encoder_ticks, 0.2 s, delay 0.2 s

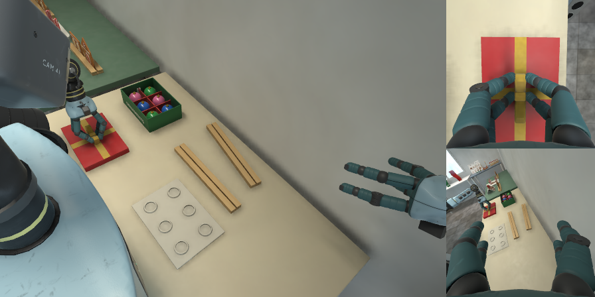R joints 52 48 -20 89 -66 88 -119, 520 -196 355, 14 88 -46, 91 -29 -30, 112, tips 19 -66 131, 19 66 131, -19 66 131, -19 -66 131. L joints 136 131 -132 101 -100 100 160, 245 506 45, -2 -34 -94, -100 5 0, 12, tips 19 14 130, 19 -15 131, -19 -16 131, -19 15 131. Torso joints 700. Base. Camera 102 -222 743, 48 46 -75, 75 -66 7
2637,2598,1825,3064,1293,3052,697,112,19,-66,131,19,66,131,-19,66,131,-19,-66,131,3598,3543,547,3201,912,3181,3863,12,19,14,130,19,-15,131,-19,-16,131,-19,15,131,700,0,0,2048

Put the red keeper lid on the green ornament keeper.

2637,2599,1826,3064,1293,3052,697,112,19,-66,131,19,66,131,-19,66,131,-19,-66,131,3541,3509,615,3229,971,3198,3894,0,19,0,124,19,11,118,-19,8,119,-19,-10,118,700,0,0,2048
